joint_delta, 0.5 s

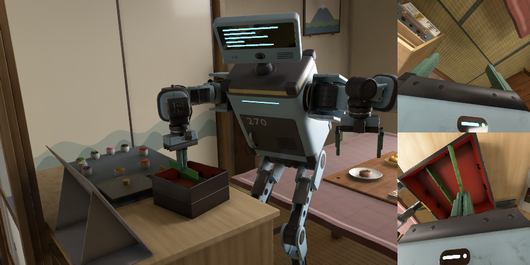R joints 127 9 -89 57 -87 94 -22, 631 -62 145, -1 0 -100, 95 -32 -1, 3. L joints 140 92 -90 125 -80 105 -132, 355 445 188, 0 0 -100, -25 97 0, 110. Torso joints 332. Base. Camera 1615 773 613, -77 -59 -26, -59 80 -6

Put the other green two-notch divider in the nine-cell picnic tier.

R492501497502496492501497 B500500500
